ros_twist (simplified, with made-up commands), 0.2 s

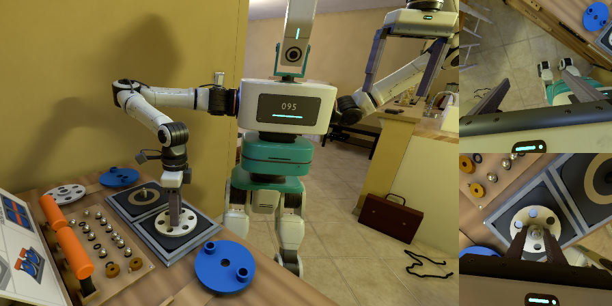R 341 -330 845, 0 0 -100, -100 -8 0, 39. L 294 220 1249, 0 0 -100, 0 -100 0, 128. Base. Camera 866 -182 1272, -93 0 -37, -3 100 7

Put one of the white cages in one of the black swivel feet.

right_twist: {linear: {x: 0.000, y: 0.000, z: -0.005}, angular: {x: 0.00, y: 0.00, z: 0.00}}
right_gripper: {position: 0.028}
left_twist: {linear: {x: 0.000, y: 0.000, z: 0.000}, angular: {x: 0.00, y: 0.00, z: 0.00}}
left_gripper: {position: 0.128}
cmd_vel: {linear: {x: 0.000, y: 0.000}, angular: {z: 0.00}}
